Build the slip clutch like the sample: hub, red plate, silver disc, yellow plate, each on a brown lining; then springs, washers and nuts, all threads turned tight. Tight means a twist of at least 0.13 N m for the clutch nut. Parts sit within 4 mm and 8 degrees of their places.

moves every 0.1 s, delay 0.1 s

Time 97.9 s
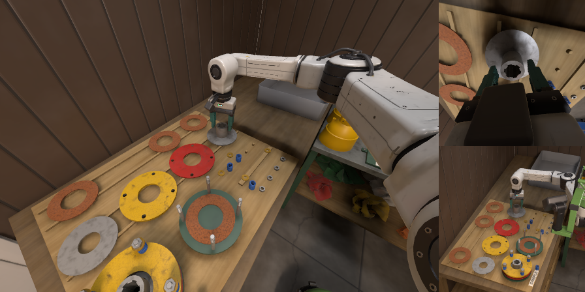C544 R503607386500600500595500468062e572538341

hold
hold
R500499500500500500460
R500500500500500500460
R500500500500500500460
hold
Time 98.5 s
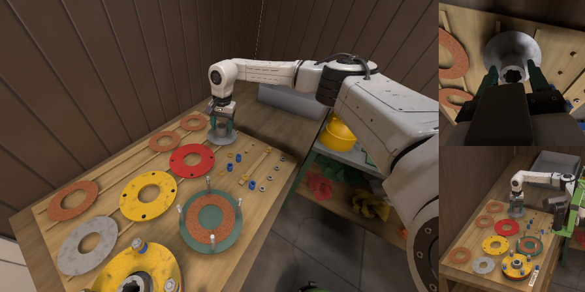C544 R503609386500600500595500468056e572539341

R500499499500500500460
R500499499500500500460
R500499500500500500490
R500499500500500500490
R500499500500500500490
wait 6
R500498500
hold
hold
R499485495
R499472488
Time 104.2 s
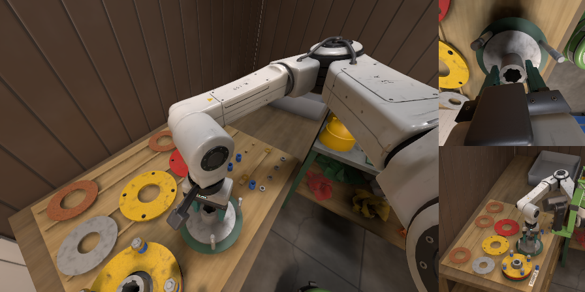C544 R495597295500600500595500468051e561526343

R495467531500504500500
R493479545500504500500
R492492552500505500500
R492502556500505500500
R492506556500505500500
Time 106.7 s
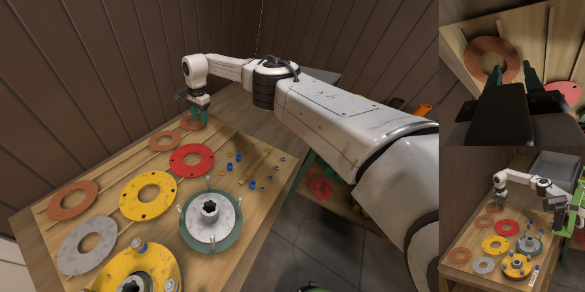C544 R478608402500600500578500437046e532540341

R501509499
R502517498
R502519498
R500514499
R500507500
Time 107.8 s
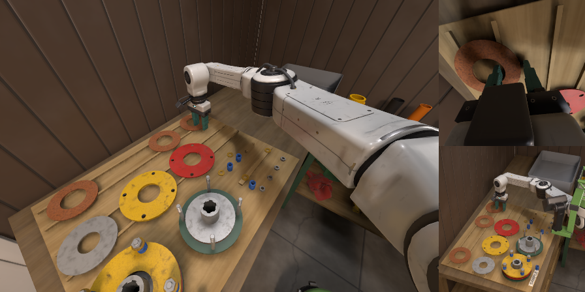C544 R479616402500600500578500437044e532544340

R500499500500500500460
hold
hold
hold
R501488495
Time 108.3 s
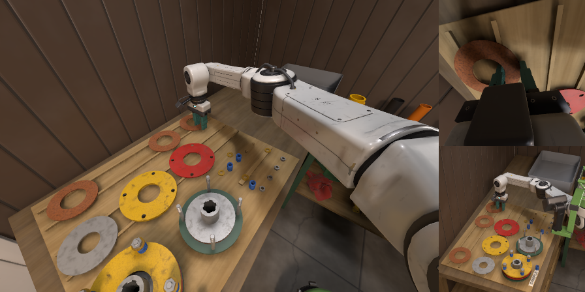C544 R479616402500600500578500437033e532544340

R503477489
R506473478
R507477466
R510479457
R511481452
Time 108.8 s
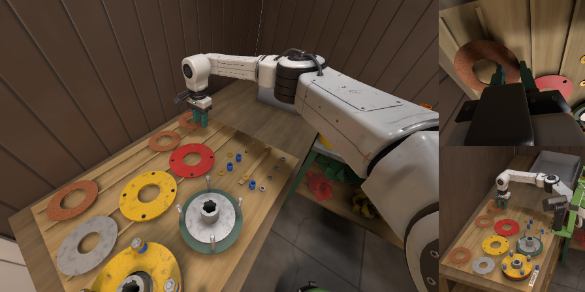C544 R482604389500600501578500437033e550535343

R511482450
R511483449
R511484449e530492497
R511486449499499500500
R511487449
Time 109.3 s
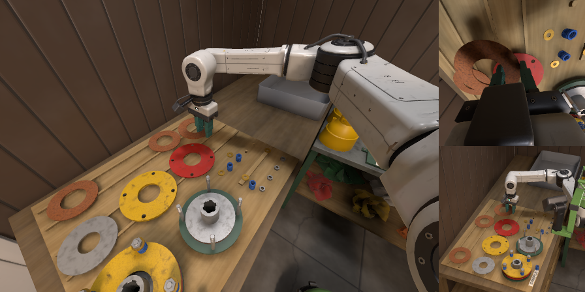C544 R489596360500600501579500438033e568529343

R511487449
R511487449
R511488448
R511488448
R510489448
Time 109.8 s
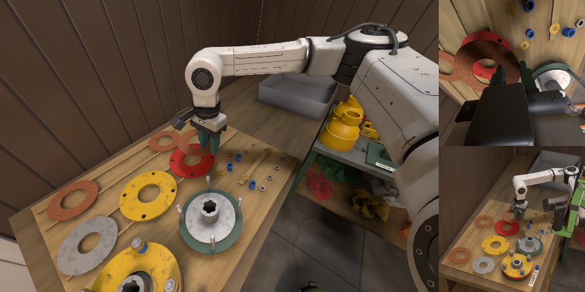C544 R494590336500600500579500438033e576524341

R510490448
R511491448
R511491448
R511492448
R511494448
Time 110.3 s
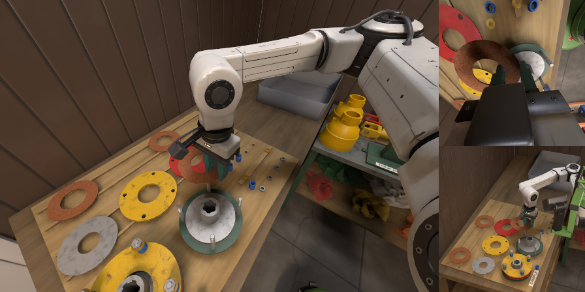C544 R501585306500600500579500438033e576520340

R511496448
R509500454
R507504464
R505505478
hold
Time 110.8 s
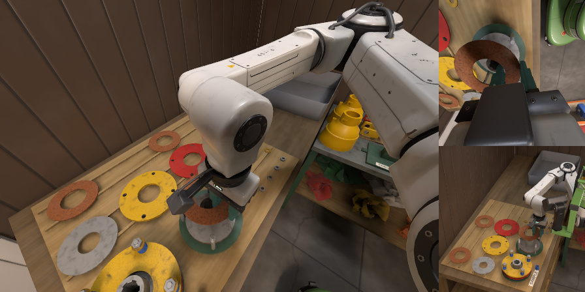C544 R505586288500600500579500438033e566518342

hold
hold
R499510500
R499520501
R500521501
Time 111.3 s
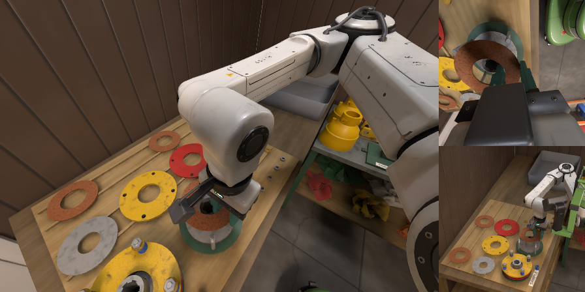C544 R505591287500600500579500438033e565521342

R500515500500500500510
R500508499500500500508
hold
R500499500
hold
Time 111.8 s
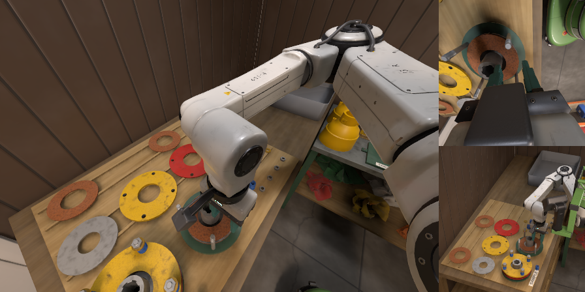C544 R505595287500600500579499438041e565524343

hold
hold
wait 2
R498486505500497501493
R494475513500493501500e509487496
R488476528501489500500e512491497
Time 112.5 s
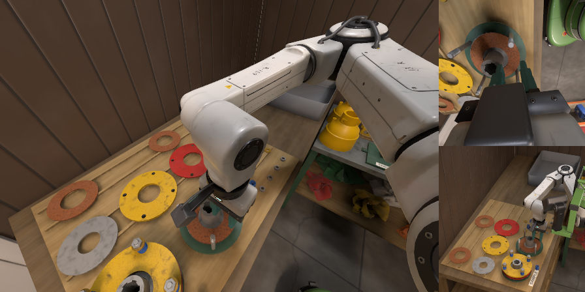C544 R503588291500600500583500444034e567521342

R481485541500485499500e511496498
R478493547500484500500
R477498549500483500500
R477502549501483500500
R477506549501483500500
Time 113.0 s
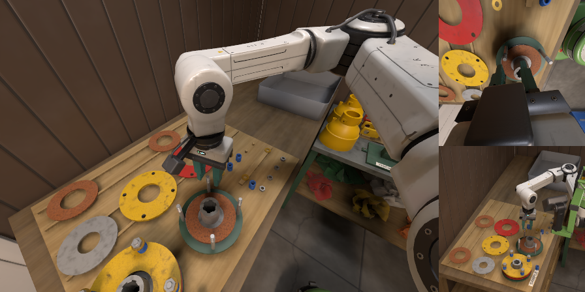C544 R491586316500600500595500470034e570521342

R478509549500483501500
R478512548500483501500
R478516547501483500500
R478520545501483500500
R480526542501483500500
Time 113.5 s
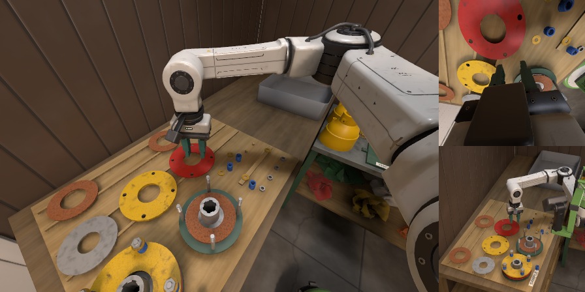C544 R481593339500600499600500497034e563527343

R482531538501484501500
R487533526501486501500
R493531515501489500500
R497519506501493500500
R498507502
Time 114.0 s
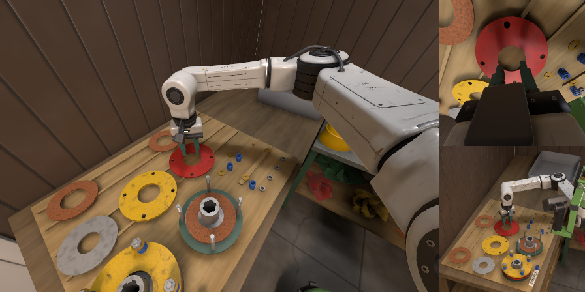C544 R475607351500600500598500520034e556536343

hold
R500500499
hold
hold
R501510499
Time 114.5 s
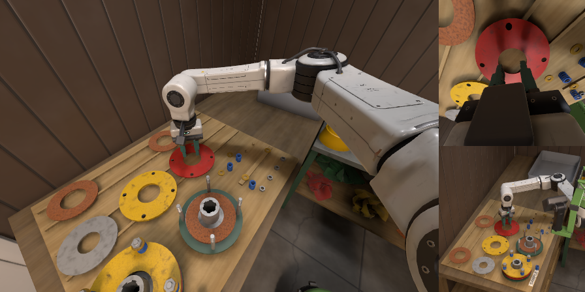C544 R475608351500600500598500520034e556536343

R501519499
R501520499
R500515500500500500516
R500508499
hold
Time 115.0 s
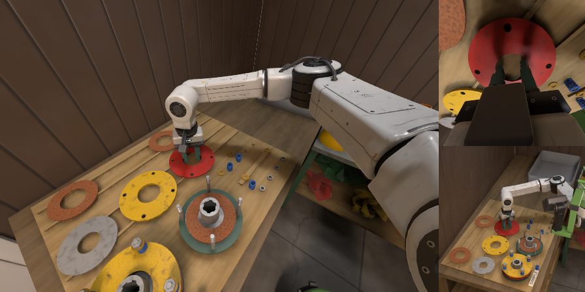C544 R475616351500600500598500520034e556540343

hold
hold
hold
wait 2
R500487500
R501473499
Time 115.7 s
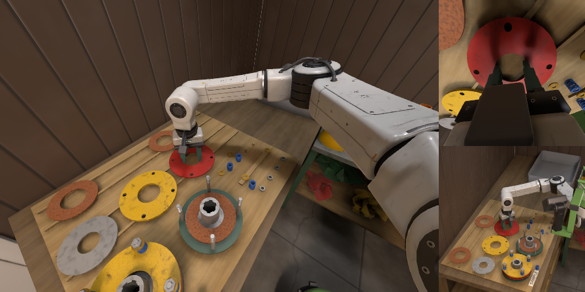C544 R475615351500600500598500520045e556539343

R502457494
R505451487
R509452477e513477500
R512458469e514479498
R514466462
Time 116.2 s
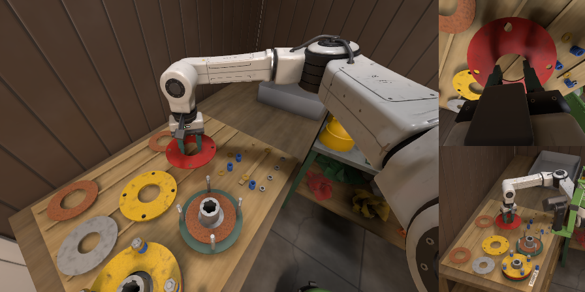C544 R478594343500600500598500520045e561527343

R517474457499499500500
R518479453
R519487450
R519494449
R519498451
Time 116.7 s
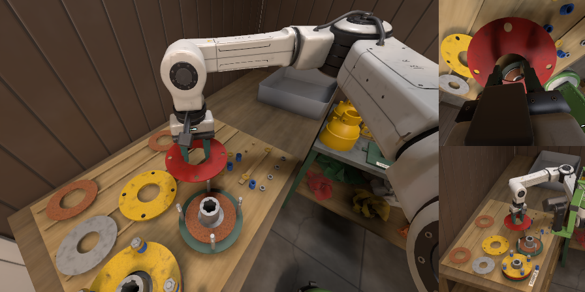C544 R487583320500600500598500521045e567520342

R516502458
R512505467
R507504481
R502501493500499500500
hold
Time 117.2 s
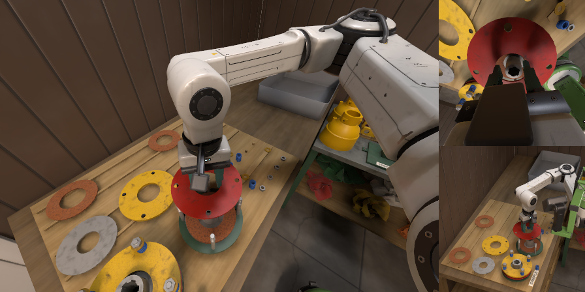C544 R494585303500600500598500521045e566520342

hold
hold
R502498489
R504500480
R505504478
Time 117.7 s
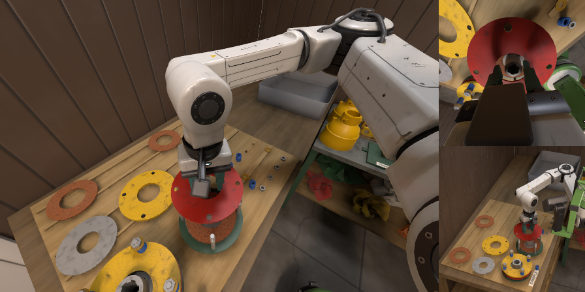C544 R495586298500600500598500521045e565520342

R504508482
R502507489
R501504496
R500503500500499500500
R500503500
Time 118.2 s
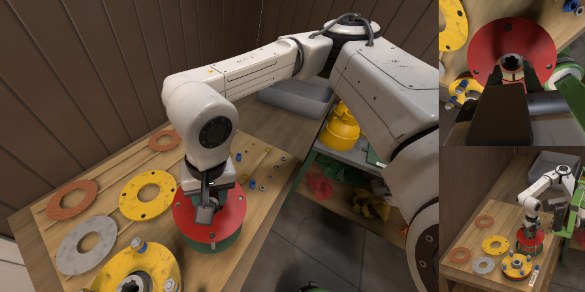C544 R495590295500600500598500522045e562522343

R500507500
R500511500
R500508500
hold
hold
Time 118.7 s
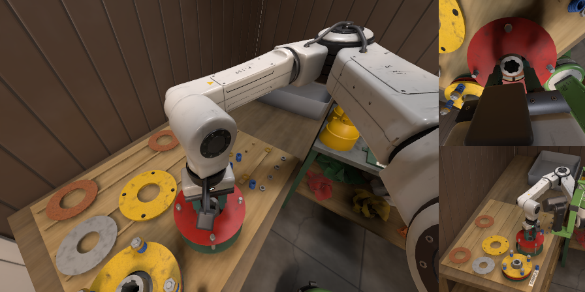C544 R495594295500600500597500522045e561525343

R501498500500500500490
hold
hold
R500497500
hold
hold
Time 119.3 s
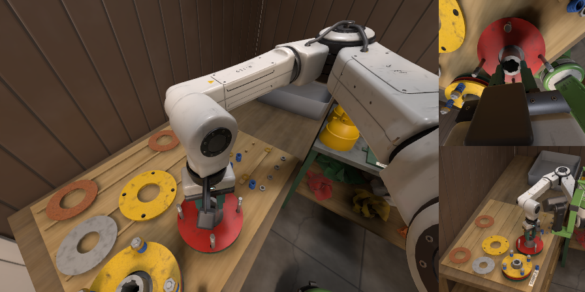C544 R495593295500600500597500522035e562524343

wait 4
R497486504500503500511
R493474511500506500500
R485476525500510500500
R478486539500514500500
R474496546500515500500
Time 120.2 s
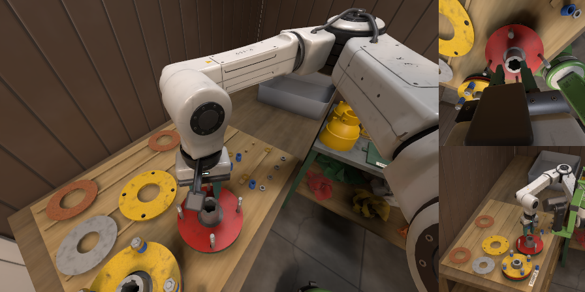C544 R489585305500600500600500509046e563519343

R473502547500515500500
R473507547500515500500
R473509547500515500500
R473511547501515500500
R473513546501515500500
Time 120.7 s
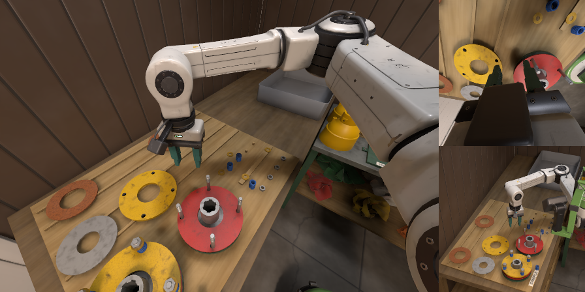C544 R477587327500600499599499484046e556522343

R474515546501515501500
R474516546501515501500
R474517546501515500500
R473519545500515500500
R474521544501515500500
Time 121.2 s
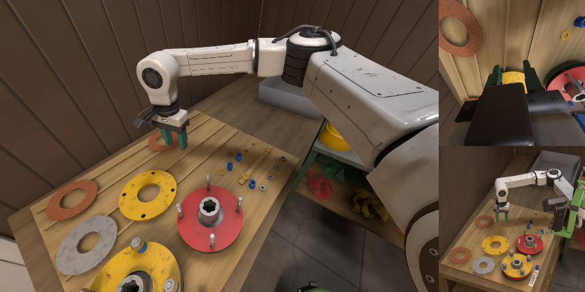C544 R463595351501600499591499457046e542529343

R476523542501515500500
R480524534501513501500
R485522525501510501500
R492514513501506500500
R497505504501502500500
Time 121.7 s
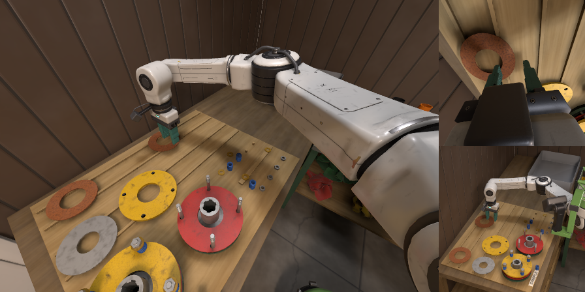C544 R453606369500600499578499438046e529536340

hold
hold
R500510499
R500519499
R500520499
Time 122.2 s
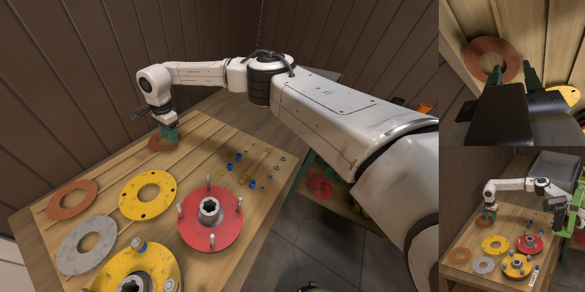C544 R452610369500600500578500438046e528538340

R500514499
R500508499
hold
hold
R500499500500500500460
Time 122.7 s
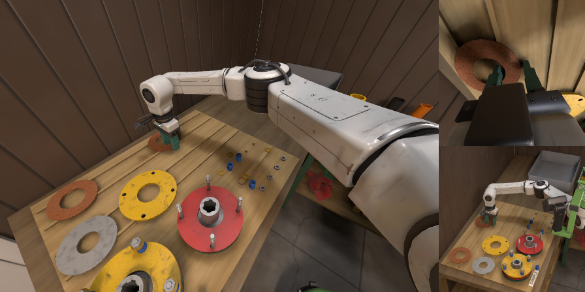C544 R452615369500600500578500438046e528541340

R500499500500500500460
R500499500500500500460
hold
hold
R501500500500500500462
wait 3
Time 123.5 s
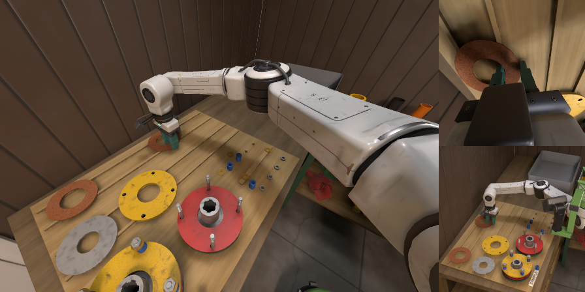C544 R452615369500600500578500438033e528540340

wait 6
R500501500
hold
hold
R503489496
R506477490
R514468478
R521469467
R526473460e539484506
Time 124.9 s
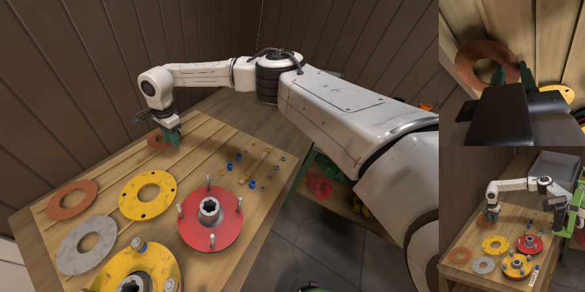C544 R458604361500600500578500438033e538533342

R528476457
R528479456
R528480456
R528481455
R529482455
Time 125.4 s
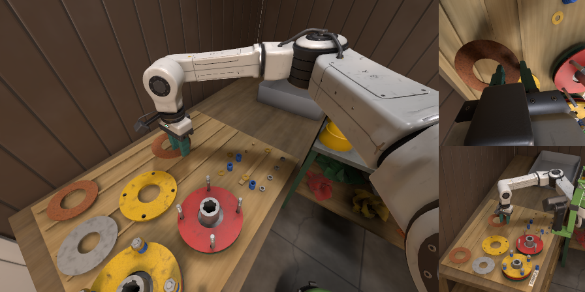C544 R474593336500600501578500438033e554526344

R529484454
R529485454
R529486454
R529487454
R529488454
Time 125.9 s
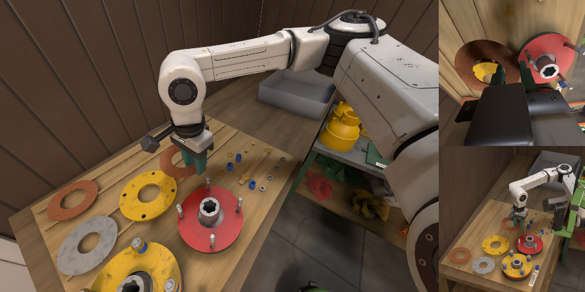C544 R488586314500600501578500438033e565519342

R529490453499499500500
R530493453e507496498
R529496454
R524503462
R517509472
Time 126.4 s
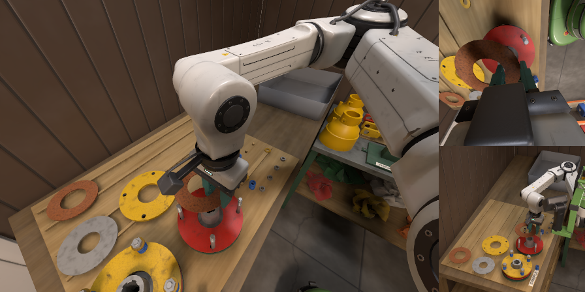C544 R503584291500600500579500438033e568517341

R509508484
R503503494500500500500
hold
hold
hold
R499510500
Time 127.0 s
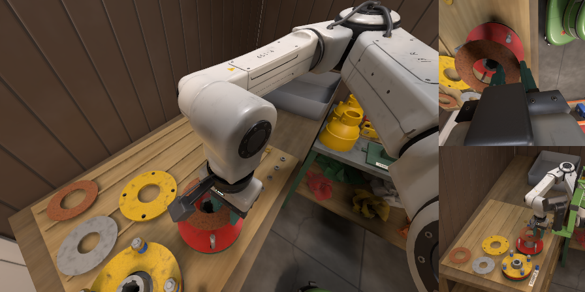C544 R505586287500600500579500438033e566518342

R499520501
R500521501
R500515500500500500510
R500508499500500500508
hold
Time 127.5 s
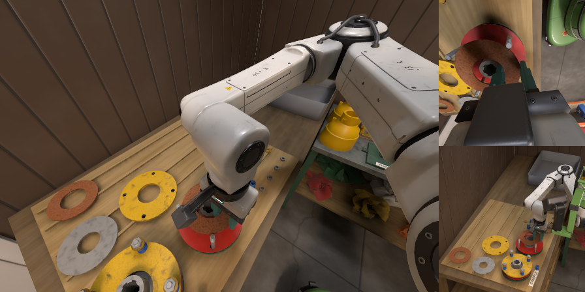C544 R505594288500600500579500438033e565523343

hold
hold
R500500500
hold
hold
hold
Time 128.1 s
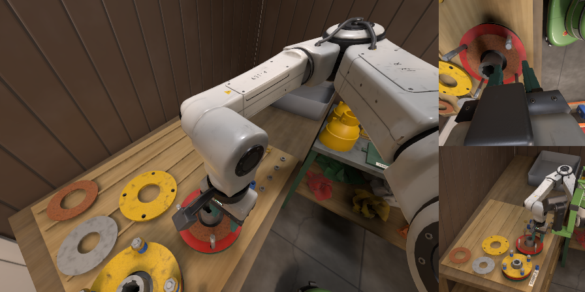C544 R505595288500600500579500438041e565523343

R493486499500500500473
R484475499
R467476498
R453485497
R445492495
